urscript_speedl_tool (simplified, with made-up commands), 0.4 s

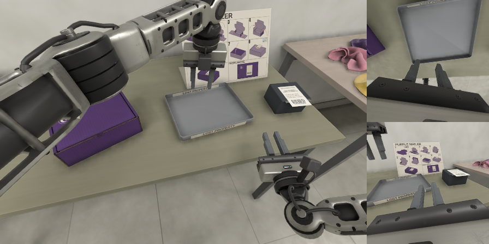R 250 397 280, 4 5 100, 98 -19 -3, 19. L 56 330 434, 0 100 0, 100 0 -5, 40. Base. Head 0 50. Camera 516, 0 76 65, 100 0 0

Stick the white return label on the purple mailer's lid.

right: speedl(in_tool([-0.033, 0.097, 0.062, 0.08, 0.07, -0.73]), a=5)
right: rq_move(210)
left: speedl(in_tool([0.000, 0.000, 0.000, 0.00, 0.00, 0.00]), a=5)
left: rq_move(163)
set_base([0.000, 0.000, 0.000])
set_head([0.00, 0.00])
